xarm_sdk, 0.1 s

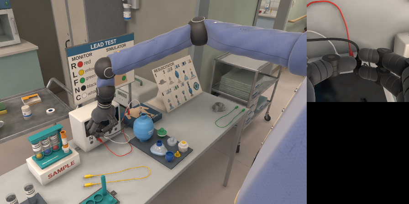R 856 108 146, 24 1 -97, 15 99 4, 3, tips 0 -14 159, 15 10 161, -15 13 162. Base. Camera 31 584 862, 61 -61 -50, -69 -72 2
arm.set_servo_cartesian([856.5, 108.4, 145.8, 177.4, 13.5, 171.0])
arm.set_gripper_position(15)
arm.move_thumb(0.0, -13.9, 159.1)
arm.move_index(15.2, 9.8, 160.9)
arm.move_middle(-15.2, 12.7, 161.5)
base.move(0.0, 0.0, 0.0)

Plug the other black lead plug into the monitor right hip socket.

arm.set_servo_cartesian([857.7, 120.5, 91.5, 179.5, 13.6, 179.0])
arm.set_gripper_position(0)
arm.move_thumb(0.0, 4.0, 147.0)
arm.move_index(15.2, -5.1, 151.6)
arm.move_middle(-15.2, -4.3, 151.4)
